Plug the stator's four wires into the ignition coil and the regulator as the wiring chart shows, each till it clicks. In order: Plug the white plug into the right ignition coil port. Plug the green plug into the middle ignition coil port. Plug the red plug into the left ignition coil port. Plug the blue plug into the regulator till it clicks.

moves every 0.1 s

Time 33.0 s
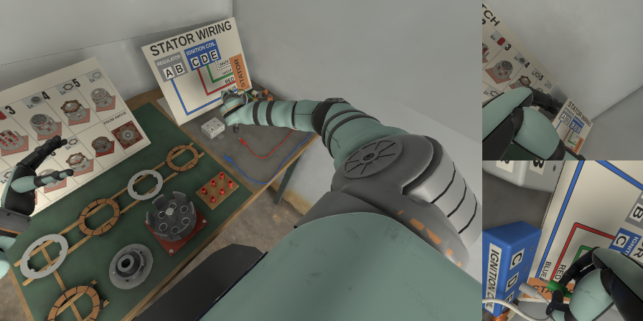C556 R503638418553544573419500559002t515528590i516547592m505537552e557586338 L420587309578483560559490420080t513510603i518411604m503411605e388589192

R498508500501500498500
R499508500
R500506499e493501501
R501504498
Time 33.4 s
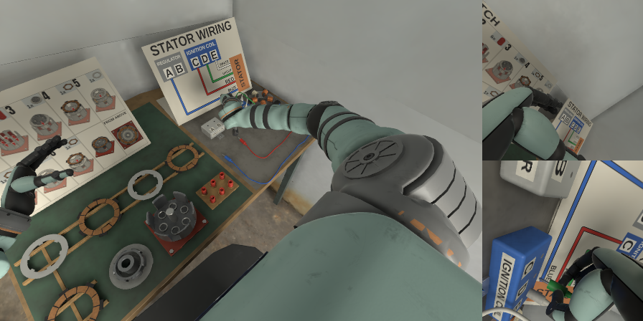C556 R503642418554542573419501559002t515528590i516547592m505537552e554587338 L420587309578483560559490420080t513510603i518411604m503411605e388589192

R501503499
R500502499
R500501499
R500501499
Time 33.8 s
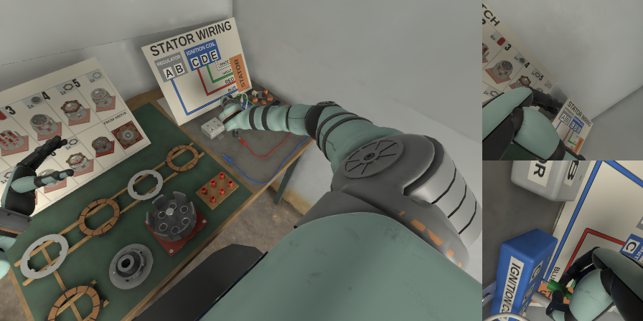C556 R503644418554542573419501559002t515528590i516547592m505537552e553588338 L420587309578483560559490420080t513510603i518411604m503411605e388589193

hold
R500500499
hold
Rt501507497i501493496
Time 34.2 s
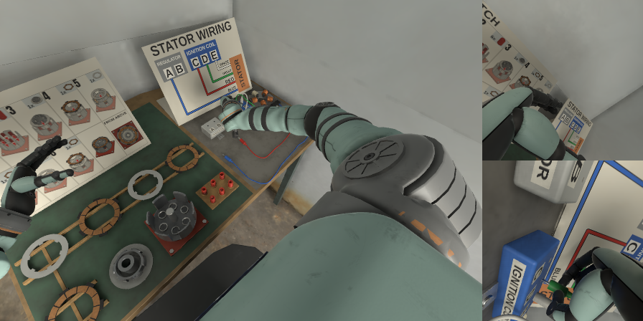C556 R503644418554542573419501559002t515528590i515547592m505537552e553588338 L420587309578483560559490420080t513510603i518411604m503411605e388589193

Rt501508496i501492495
Rt502511495i502490493
R501500499t502515492i503486490
R501501499t503517490i504484489
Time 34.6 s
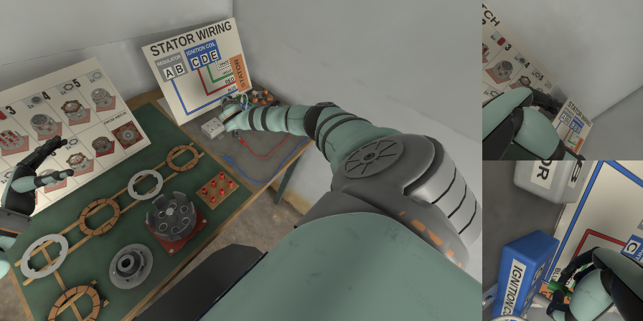C556 R503644418553542573419501559001t515529590i517547592m505537552e553588338 L420587309578483560559490420080t513510603i518411604m503411605e388589193

R501502499t503518489i502483487
R502503499i503483488
R502503499t504518490
R501503499
